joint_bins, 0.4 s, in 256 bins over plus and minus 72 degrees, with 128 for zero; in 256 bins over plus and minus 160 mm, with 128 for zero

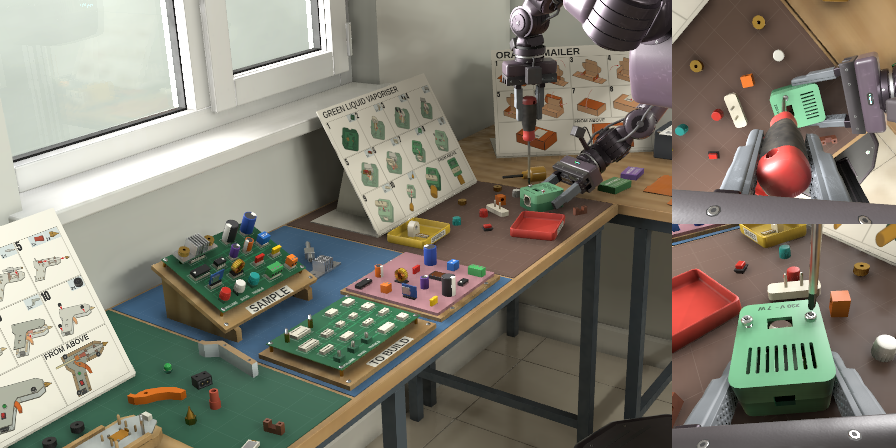R joints 61 46 -121 84 13 25 -125, 454 -67 758, 20 87 -45, 97 -23 -1, 66. L joints 119 -6 -130 84 -49 32 -33, 491 -44 954, 0 0 -100, -57 -82 0, 33. Torso joints 743. Base. Camera -827 1508 1478, 75 -56 -36, -62 -78 -6

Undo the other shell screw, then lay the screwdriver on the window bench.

128 128 128 128 128 128 128 129 129 127 128 129 129 128 45 53 128 128 128 128
